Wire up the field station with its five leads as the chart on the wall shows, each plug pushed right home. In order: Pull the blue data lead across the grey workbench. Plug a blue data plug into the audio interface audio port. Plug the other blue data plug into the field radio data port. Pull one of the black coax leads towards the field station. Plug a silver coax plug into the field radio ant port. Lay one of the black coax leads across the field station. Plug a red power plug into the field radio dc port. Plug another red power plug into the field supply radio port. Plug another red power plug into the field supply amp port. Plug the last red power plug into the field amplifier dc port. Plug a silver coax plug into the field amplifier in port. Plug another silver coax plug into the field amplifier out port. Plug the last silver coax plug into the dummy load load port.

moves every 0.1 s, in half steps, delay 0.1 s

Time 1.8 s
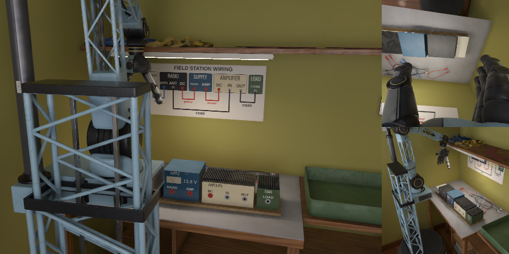C514 R445555598500600500402500520152t500408676i530590678m500590678r470590678e437444490

hold
Ri500503499r500503499
Ri500513494r500513494
Ri500520490r500520490
Ri500528483r500528483
Ri500522485r500522485
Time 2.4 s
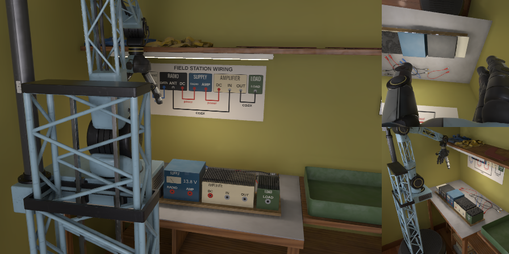C514 R445555598500600500402500520152t500408676i530605671m500590678r470605671e437444490

Ri500512491r500512491
Ri500506495r500506495
Ri500503497r500503497
hold
Ri500503498r500503498 B498500503
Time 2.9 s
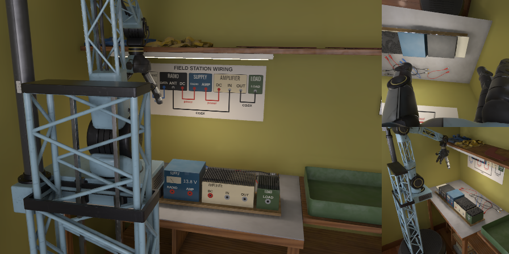C514 R445555598500600500402500520152t500407676i530622659m500590678r470622659e437444490

Ri500504496r500504496 B491500512
Ri500503497r500503497 B482500524
Ri500501499r500501499 B474499537
B466499548
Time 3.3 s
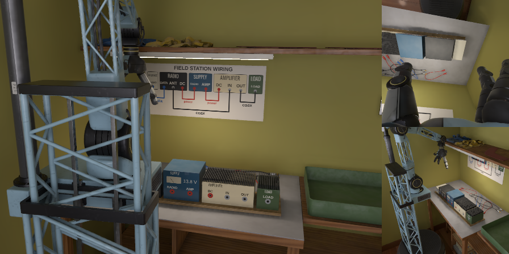C514 R436555591500600500401500513152t500407676i530625657m500590678r470625657e436444483

R498500499 B459498555
B454497563
B451497568
R498500499 B448497569
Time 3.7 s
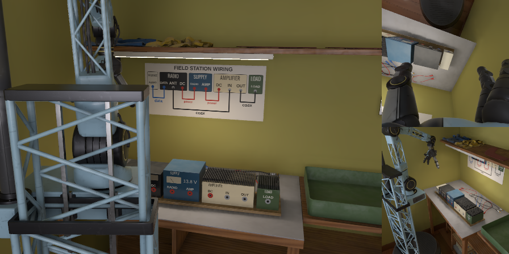C514 R414555570500600500400500495152t500407676i530625657m500590678r470625657e434444464

B447497571
B448496571
B450497568
B454497561
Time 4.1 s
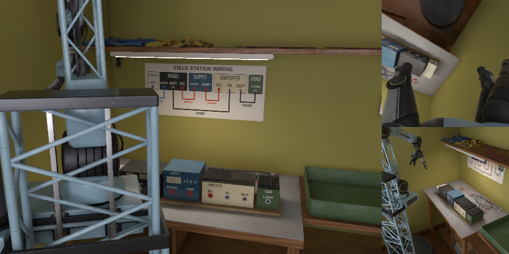C514 R396555544500600500403500476152t500407676i530625657m500590678r470625657e436444446

B460498554
R501500503 B467498545
B474499535
B482499523
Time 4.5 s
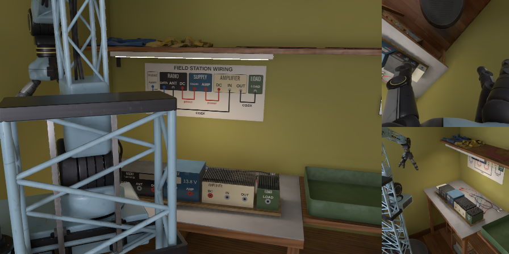C514 R386555520500600500408500461152t500407676i530625657m500590678r470625657e441444429

R502500501 B491499511
R502500504
hold
hold
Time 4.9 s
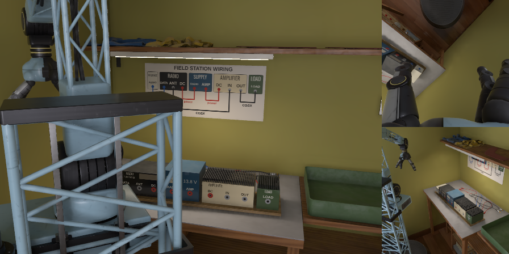C514 R386555516500600500409500458152t500407676i530625657m500590678r470625657e443444424

hold
R512506508t500502500m500498500 B500500500
R527514520502502501500t500506500m500494500
R551526538505502503500t500509500m500491500
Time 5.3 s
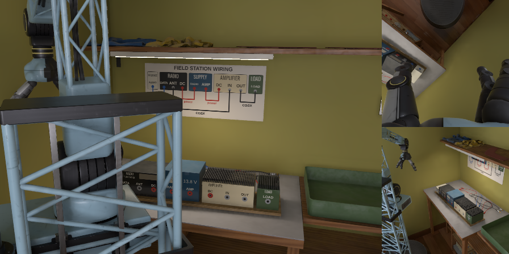C514 R387556517500600500409500459152t500409676i530625657m500589678r470625657e443444425

R574536555507504504500t500510500m500490500
R589544565507504504500t500510499m500490499
R597548571508504505500t500509499m500490499
R599550572508506505500t500507500m500490500
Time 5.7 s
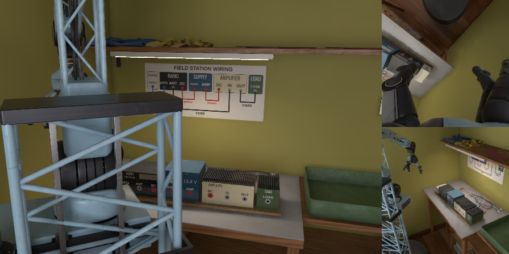C514 R404564529496600504408498461131t500421676i530625657m500575678r470625657e442444428

R599550572509506504500t500506500m500490500
R600550573509506504500t500506500m500489500
R600548573509506504500t500507500m500488500
R599548572511506502500t500508499m500488500
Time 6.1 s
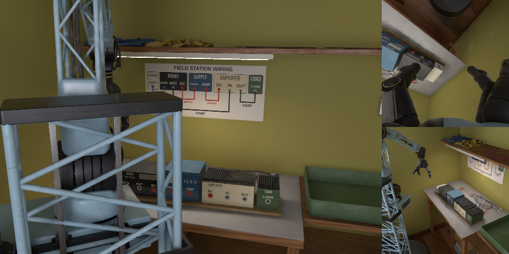C514 R425575544492599509407496465111t500428676i530625657m500563678r470625657e440444439

R599550572511504502500t500508499m500489500
R599550572509504504500t500509500m500489500
R600550573509506504500t500509500m500489494
R600550573512506503500t500509500m500488489
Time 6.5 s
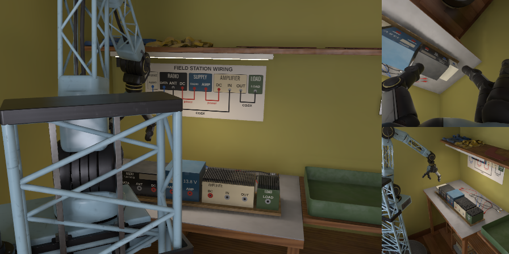C514 R449587562489598516405495468085t500438676i530625657m500547677r470625657e439446462

R599550572512506503500t500509500m500489485
R599550572509506504500t500509500m500490488
R599550575509506504500t500509498m500490493
R596550577511506502500t500511492m500490497
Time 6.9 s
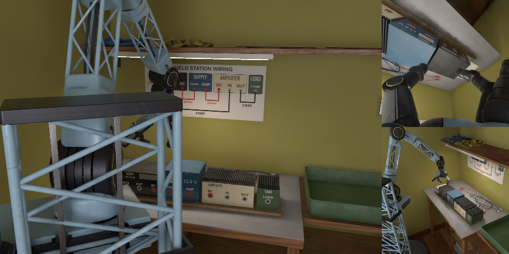C514 R471598577487597522404493472061t500449676i530625657m500533661r470625657e445453483

R592548582511506502500t500511488m500494499
R582548590509504504500t500511484m500494499
R575548597508502503500t500510488m500495499
R565546605507502500500t500509493m500496500
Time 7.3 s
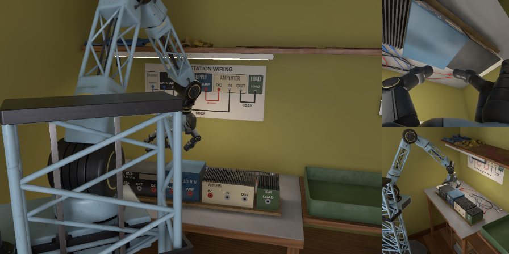C514 R490608596485595527404492474038t500464660i530625657m500525660r470625657e457464503

R558542612507502500500t500507498
R554542614507500500500t500506500e539574583
R554544614506500502500t500505501e536580581
R551544615506502502500t500502501m500499500
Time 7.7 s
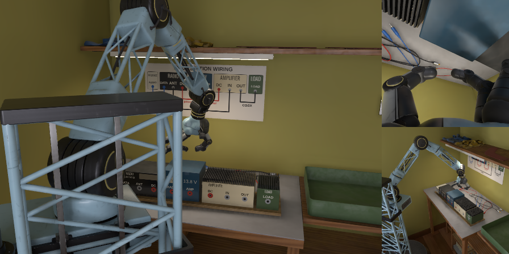C514 R501616616485594530404493474029t500470657i530625657m500522660r470625657e464476517

R550544617507502500500t500504499i500497502m500494497r500497502
R550544614507500500500t500501500i500501500m500501500r500501500
R548548610i500501499m500501500r500501499e566602553
R541554598t500502500m500503501e580602538
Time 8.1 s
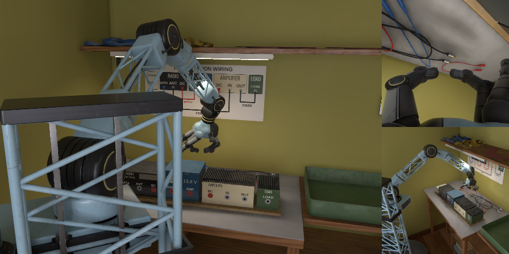C514 R513626641484594532404492474024t500473657i530623658m500520659r470623658e472496533

R538558585t500502500e565602535
R527560572t500502500
R515564558501502498500
R510554540
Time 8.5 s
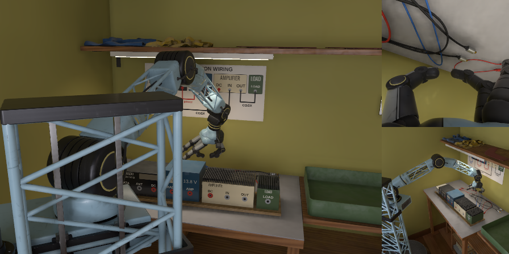C514 R520639658484594532404493474024t500475658i530624657m500522660r470624657e485519542

R504536524501500498500
R501518513
hold
hold
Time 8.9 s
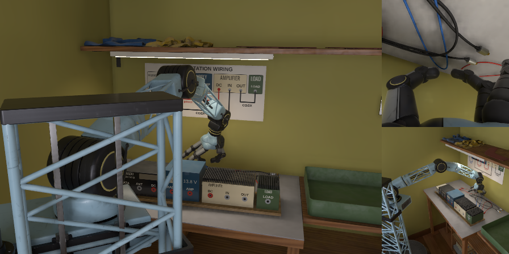C514 R522646663485594531404493475024t500475658i530624657m500522660r470624657e486532547

hold
hold
hold
R497504501499500502500t500503500m500497500
R495510504499498504500t500504499i500498502m500494498r500498502
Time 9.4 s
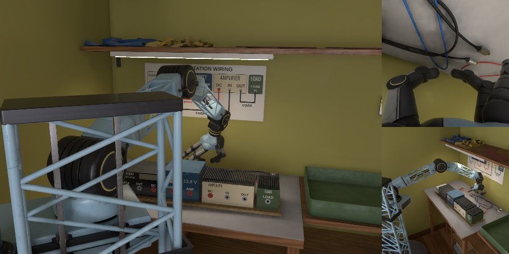C514 R521646663485594532404493475024t500475658i530624657m500522660r470624657e486532547

R493522507498498506500t500501500i500501500m500499500r500501500
R489528510497498508500t500501499i500500501m500498499r500500501
R487530508496496509500t500506497i500495504m500490496r500495504
R490526508499496509500t500500501i500499500m500500501r500499500
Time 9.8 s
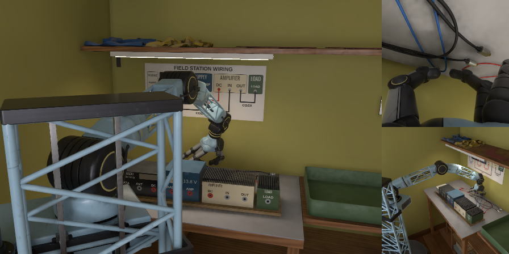C514 R519651664480593529404488473018t500478657i530624657m500519659r470624657e488541549

R495518504t500502500i500500499m500498500r500500499
R496510502501500503500t500498502i500504497m500506503r500504497
hold
hold
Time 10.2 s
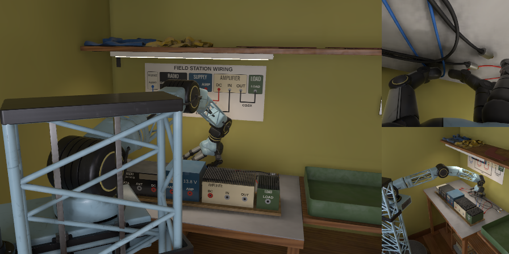C514 R518654665476593529405485472013t500479657i530624657m500516659r470624657e489544549

hold
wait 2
Rt500503500m500498500
Rt500507500m500495500
Rt500506500
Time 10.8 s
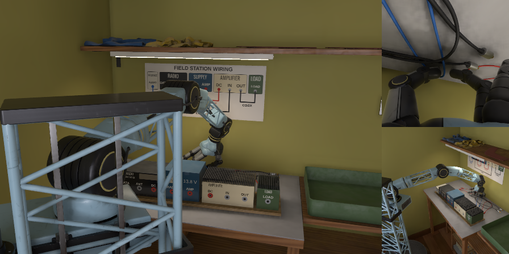C514 R518654665476593529405484472016t500480658i530625657m500519660r470625657e489545549

Rt500505500m500495500
Rt500503500m500495500
Rt500503500m500495500
Rt500504500m500495500
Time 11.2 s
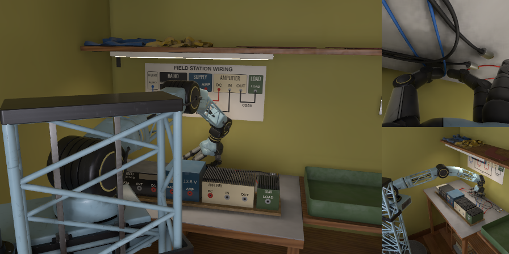C514 R518654665476593529405484472003t500485658i530625657m500512660r470625657e489545549

Rt500504500m500495500
Rt500505499m500495499
Rt500501499m500498499
Rt500510493i500498502m500484490r500498502
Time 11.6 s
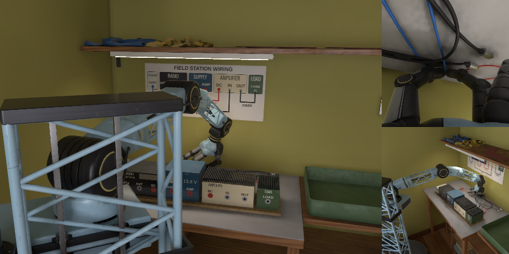C514 R518654665476593529405484472000t500487659i530625657m500511661r470625657e489545549

Rt500518487i500494505m500472479r500494505
Rt500524482i500491508m500465470r500491508
Rt500522484i500492507m500467473r500492507
Ri500492506r500492506
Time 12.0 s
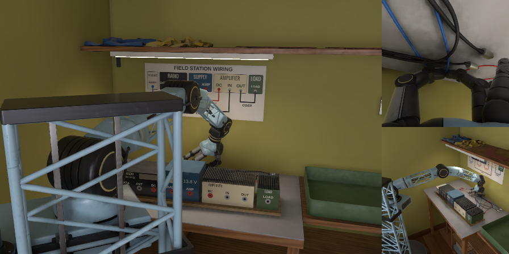C514 R518654665476593529405484472000t500490656i530618663m500507658r470618663e489545549

Ri500492506m500468475r500492506
Ri500494504r500494504
Ri500498501r500498501
hold
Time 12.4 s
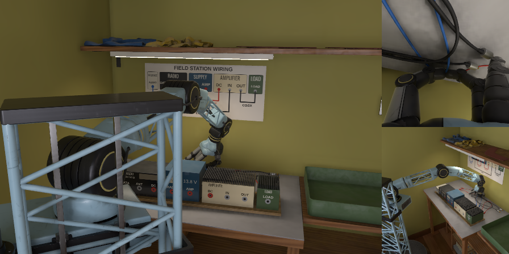C514 R518654665476593529405484472000t500490656i530608670m500507658r470607671e489545549

hold
Ri500502499
Rr500504497
R499500502
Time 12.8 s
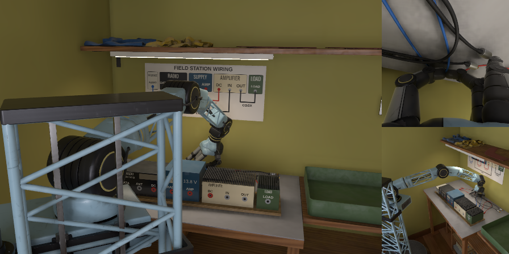C514 R518654665476593529405484472000t500490656i530606672m500507658r470603673e489545549

R499492502503500499500t500519487m500469477
R496482502504504501500t500516489i500498501m500473481r500503498
R494460506509510501500t500513492i500496503m500477486r500501499
R488442507512512503500t500510494m500482490r500502499
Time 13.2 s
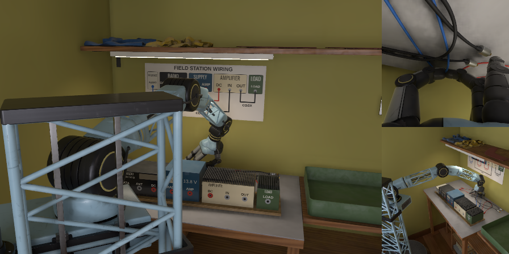C514 R517650666477591533404484475000t500490657i530604673m500507658r470600675e489539548

R487430508517514504500t500511493i500501499m500481489r500505497
R486426510518516505500t500512493i500503498m500481488r500508495e495418471
R486424510519518503500t500514491i500501499m500479486e494418470
R486426507521518501500t500516490i500499500m500476483e497420465
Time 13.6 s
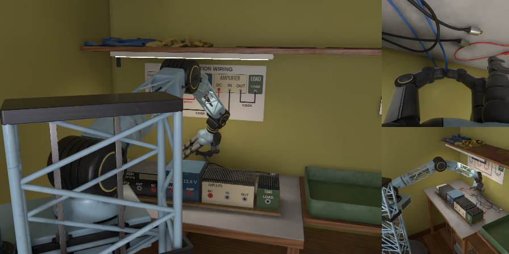C514 R515637669478586546403485483000t500489657i530605672m500507659r470602674e489526544

R486426507522518503500t500518488m500473480r500505497e499424461
R484426506522518503500t500519487i500497501m500471478e505430460
R482426505523518501500t500520485i500496502m500469476r500505497e510434456
R482426505524516499500t500521484i500495502m500468474
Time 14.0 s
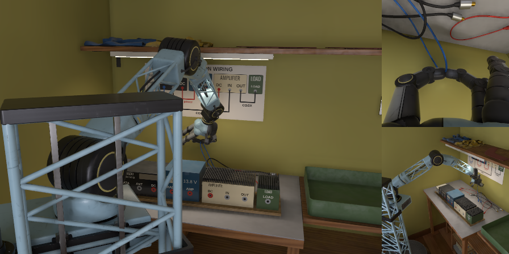C514 R511621671485577562401485495000t500490657i530602673m500507658r470606672e488509535

R482428505524514496500i500495502
R483428503523514498500e548464445
R482428502523514498500i500497501e564478442
R484430502524512496500
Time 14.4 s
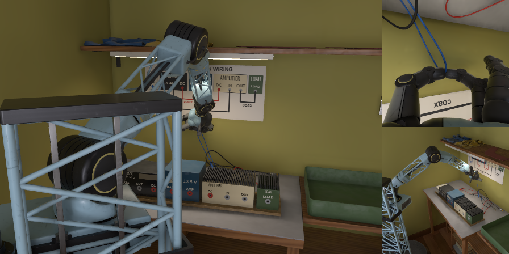C514 R508605672495565576401488504000t500490657i530596675m500507658r470608671e494498525

R482440502519508496500
R486452503516506498500
R489466502511504498500
R497482501508502498500
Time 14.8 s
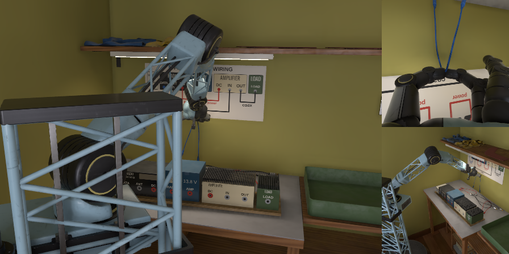C514 R504593673502555584401489509000t500490657i530595676m500507658r470608671e504496515

R497492501
hold
R500500500
hold
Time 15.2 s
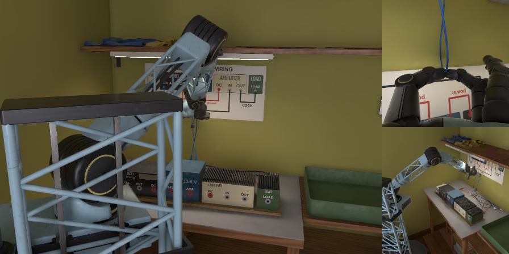C514 R504591673502553585401490509000t500490657i530595676m500507658r470608671e507497514

hold
hold
hold
hold
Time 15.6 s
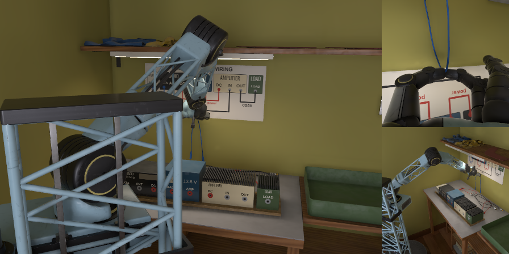C514 R504591673502553585401490509000t500490657i530595676m500507658r470608671e507497513

hold
hold
hold
hold
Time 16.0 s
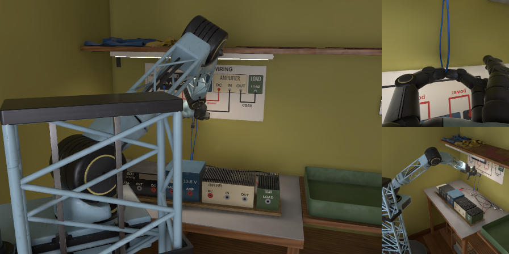C514 R504591673502553585401490509000t500490657i530595676m500507658r470608671e507497513

hold
hold
hold
hold
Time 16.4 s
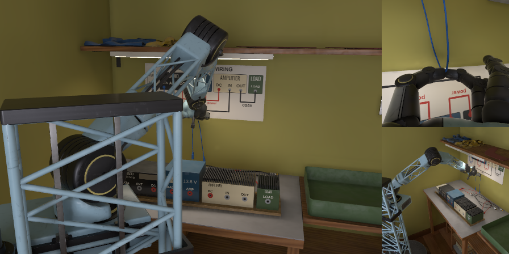C514 R504591673502553585401490509000t500490657i530595676m500507658r470608671e507497514

hold
hold
hold
hold
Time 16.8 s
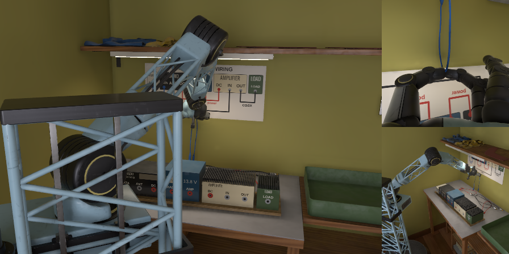C514 R504591673502553585401490509000t500490657i530595676m500507658r470608671e507497514

hold
hold
hold
hold
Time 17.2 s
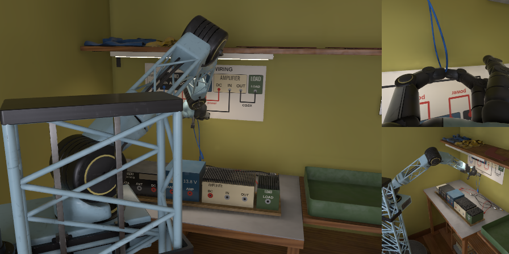C514 R504591673502553585401490509000t500490657i530595676m500507658r470608671e507497514

hold
hold
hold
hold
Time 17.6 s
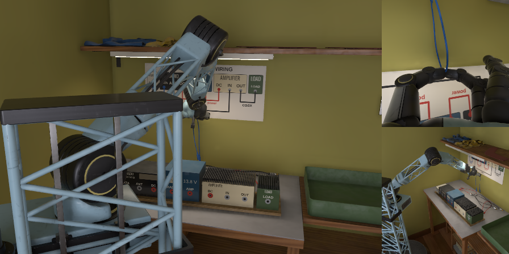C514 R504591673502553585401490509000t500490657i530595676m500507658r470608671e507497514

hold
hold
hold
hold
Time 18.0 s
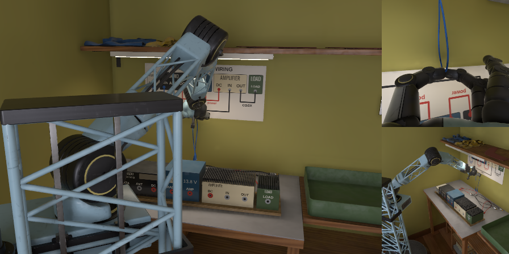C514 R504591673502553585401490509000t500490657i530595676m500507658r470608671e507497514

hold
hold
hold
hold
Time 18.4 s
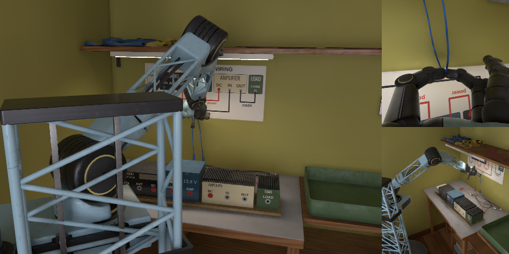C514 R504591673502553585401490509000t500490657i530595676m500507658r470608671e507497514

hold
hold
hold
hold
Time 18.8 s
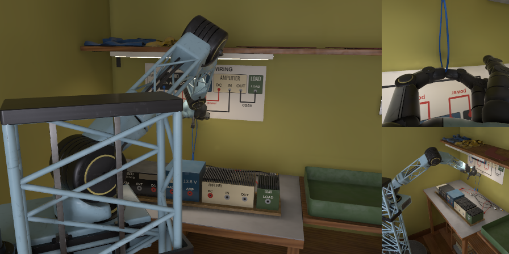C514 R504591673502553585401490509000t500490657i530595676m500507658r470608671e507497514

hold
hold
hold
hold
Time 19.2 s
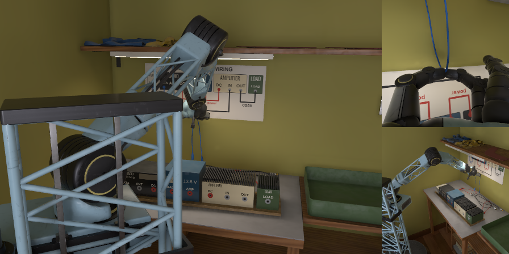C514 R504591673502553585401490509000t500490657i530595676m500507658r470608671e507497514

hold
hold
hold
hold
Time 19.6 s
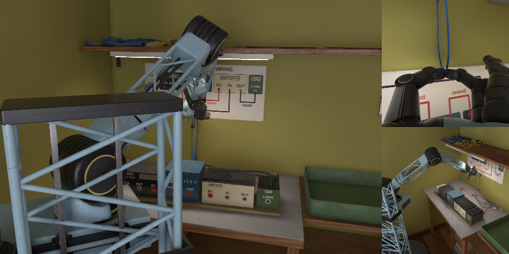C514 R504591673502553585401490509000t500490657i530595676m500507658r470608671e507497514

hold
hold
hold
hold
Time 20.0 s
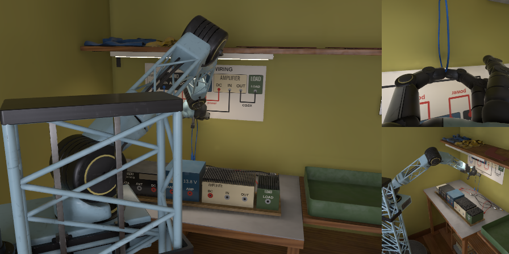C514 R504591673502553585401490509000t500490657i530595676m500507658r470608671e507497514

hold
hold
hold
hold
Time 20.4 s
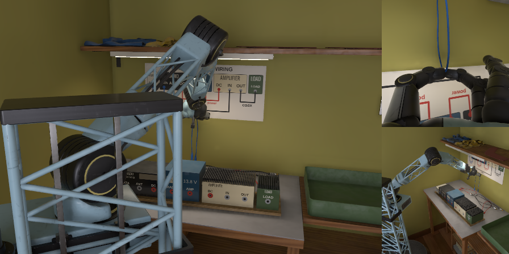C514 R504591673502553585401490509000t500490657i530595676m500507658r470608671e507497514

hold
hold
hold
hold
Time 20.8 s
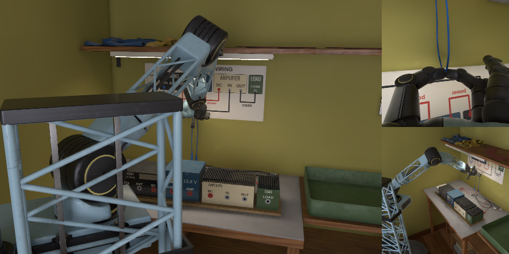C514 R504591673502553585401490509000t500490657i530595676m500507658r470608671e507497514

hold
hold
hold
hold
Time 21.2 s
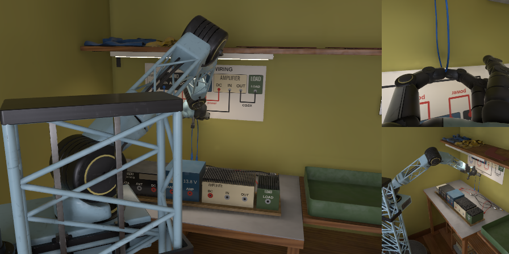C514 R504591673502553585401490509000t500490657i530595676m500507658r470608671e507497514

hold
hold
hold
hold
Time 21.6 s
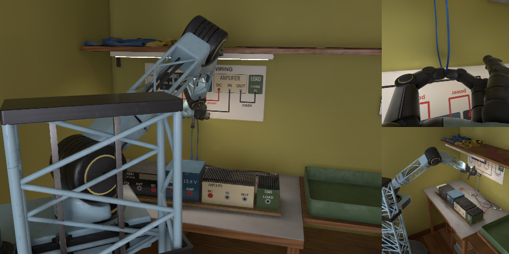C514 R504591673502553585401490509000t500490657i530595676m500507658r470608671e507497514

R491496496503502499500
R479490489507504500500
R458482473513508499500e531504475
R447478461516510498500e532500469
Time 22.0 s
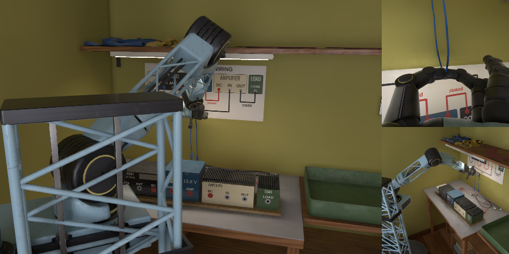C514 R501590671504550587401490511000t500490657i530595676m500507658r470608671e509498512

R447478456513508499500e526496471
R459486457508506498500e514490475
R471494460504506498500e505488482
R476498463e498486484
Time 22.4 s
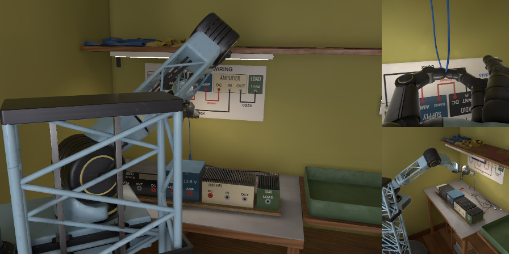C514 R491586662510542590402490516000t500490657i530595676m500507658r470608671e514496506

R477498461500504500500e495480485
R478500457500504500500
R478502457498504499500
R481504459496504499500
